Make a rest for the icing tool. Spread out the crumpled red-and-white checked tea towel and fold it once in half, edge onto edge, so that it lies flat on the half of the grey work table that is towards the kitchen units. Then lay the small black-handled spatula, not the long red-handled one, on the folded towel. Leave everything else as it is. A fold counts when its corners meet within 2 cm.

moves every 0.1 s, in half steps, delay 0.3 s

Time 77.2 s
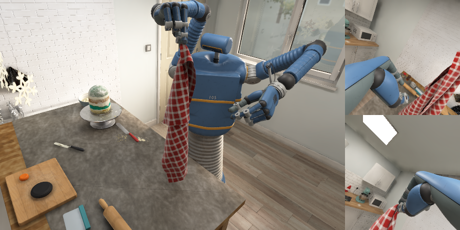C530 R511546475521565427518424438000t526559699i531582700m511572601r482569590e546532631 L577623470413550505506500600020t526457698i528394700m511430620r482435606e711568577

hold
hold
hold
hold
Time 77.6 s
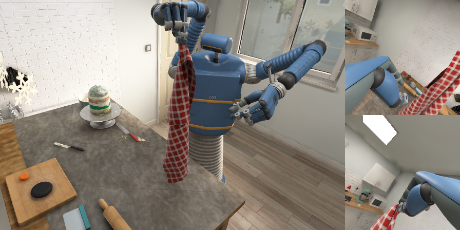C530 R511546475521565427518424438000t526559699i531582700m511572601r482569590e546532631 L577623470414550505506500600020t526457698i528394700m511430620r482435606e711568577

hold
hold
hold
hold
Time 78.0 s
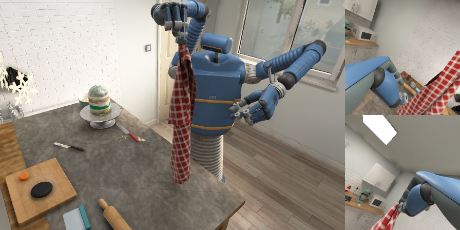C530 R510546475521565427518424438000t526559699i531582700m511572601r482569590e546532631 L577623470414550505506500600020t526457698i528394700m511430620r482435606e711568577

hold
hold
hold
hold
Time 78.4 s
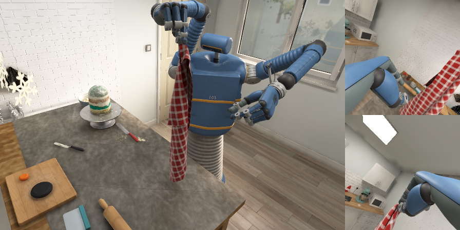C530 R510546475521565427518424438000t526559699i531582700m511572601r482569590e546532631 L577623470414550505506500600020t526457698i528394700m511430620r482435606e711568577

hold
hold
hold
hold
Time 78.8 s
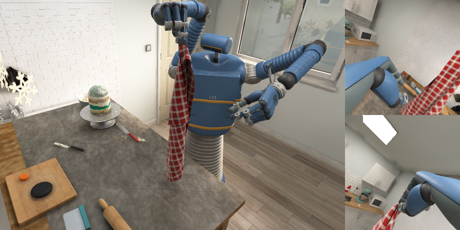C530 R510546475521565427518424438000t526559699i531582700m511572601r482569590e546532631 L577623470414550505506500600020t526457698i528394700m511430620r482435606e711568577

hold
hold
hold
hold
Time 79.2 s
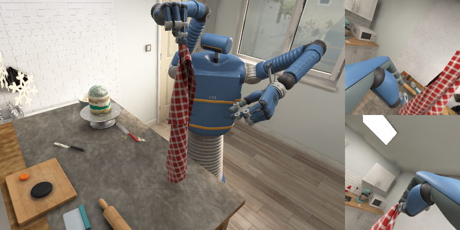C530 R510546475521565427518424438000t526559699i531582700m511572601r482569590e546532631 L577623470414550505506500600020t526457698i528394700m511430620r482435606e711568577

hold
hold
hold
hold
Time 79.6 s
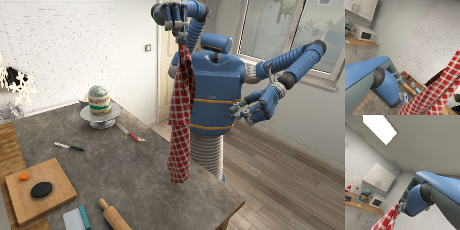C530 R510546475521565427518424438000t526559699i531582700m511572601r482569590e546532631 L577623470414550505506500600020t526457698i528394700m511430620r482435606e711568577

hold
hold
hold
hold
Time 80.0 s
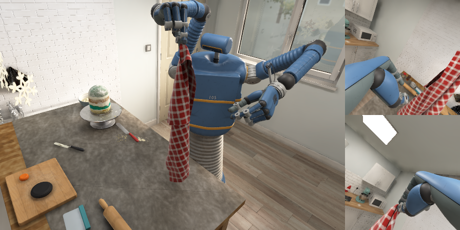C530 R510546475521565427518424438000t526559699i531582700m511572601r482569590e546532631 L577623470414550505506500600020t526457698i528394700m511430620r482435606e711568577

hold
hold
hold
hold
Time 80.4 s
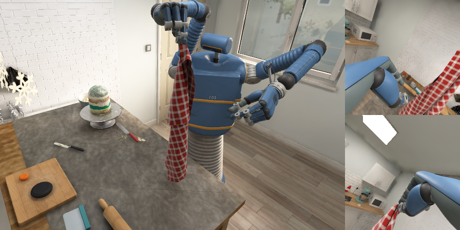C530 R510546475521565427518424438000t526559699i531582700m511572601r482569590e546532631 L577623470414550505506500600020t526457698i528394700m511430620r482435606e711568577

hold
hold
hold
hold
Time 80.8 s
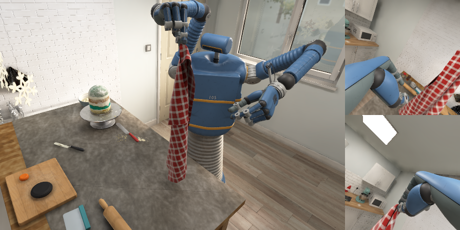C530 R510546475521565427518424438000t526559699i531582700m511572601r482569590e546532631 L577623470414550505506500600020t526457698i528394700m511430620r482435606e711568577

hold
hold
hold
hold
